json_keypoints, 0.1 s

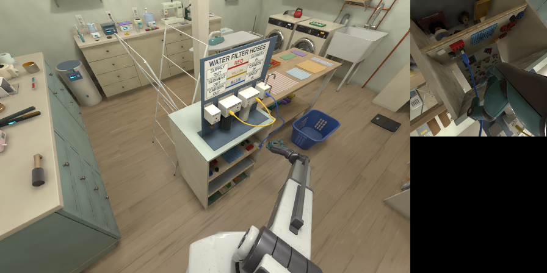R 748 -306 829, 100 -2 6, 4 92 -40, 16, tips 17 23 104, 17 72 105, 6 36 87, -8 31 78, -18 32 70. Base. Head 0 49. Camera 32 170 1682, 66 0 -75, 0 -100 0
{"arm": {"points": [628.4, -304.0, 821.3, 747.5, -322.4, 835.9, 748.9, -289.3, 821.6], "thumb": [17.1, 23.1, 104.1], "index": [17.5, 72.0, 105.4], "middle": [6.2, 36.3, 86.6], "ring": [-8.4, 31.5, 78.4], "little": [-18.2, 31.9, 70.3]}, "base": [0.0, 0.0, 0.000], "head": [0.000, 0.849]}

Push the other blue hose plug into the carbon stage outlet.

{"arm": {"points": [632.2, -289.4, 805.8, 749.8, -318.4, 812.1, 753.3, -284.2, 802.2], "thumb": [17.0, 22.9, 104.1], "index": [17.4, 72.0, 105.4], "middle": [6.2, 36.2, 86.5], "ring": [-8.4, 31.4, 78.1], "little": [-17.7, 32.0, 70.4]}, "base": [0.2, 0.0, 0.000], "head": [0.000, 0.847]}
